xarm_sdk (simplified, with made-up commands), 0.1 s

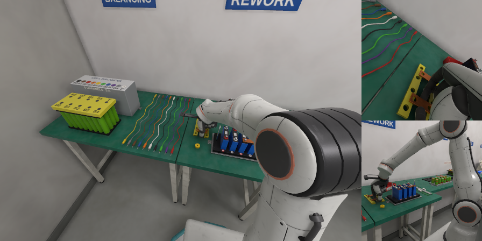R 622 178 -1, -3 0 -100, 100 -7 -3, 6, tips 24 47 154, 25 85 157, 9 63 90, -15 60 80, -31 59 73. Base. Camera 23 176 626, 72 16 -67, 22 -98 0
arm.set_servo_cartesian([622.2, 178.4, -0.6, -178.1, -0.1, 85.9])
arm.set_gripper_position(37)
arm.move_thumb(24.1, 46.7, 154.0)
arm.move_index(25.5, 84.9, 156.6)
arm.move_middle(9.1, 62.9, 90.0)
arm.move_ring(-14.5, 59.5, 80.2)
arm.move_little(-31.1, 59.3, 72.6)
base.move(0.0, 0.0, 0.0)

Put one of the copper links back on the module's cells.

arm.set_servo_cartesian([622.2, 178.0, -0.5, -178.1, -0.1, 85.9])
arm.set_gripper_position(0)
arm.move_thumb(25.6, 53.2, 151.8)
arm.move_index(26.6, 78.3, 153.9)
arm.move_middle(9.1, 63.9, 89.0)
arm.move_ring(-14.5, 61.5, 79.2)
arm.move_little(-30.5, 59.3, 72.3)
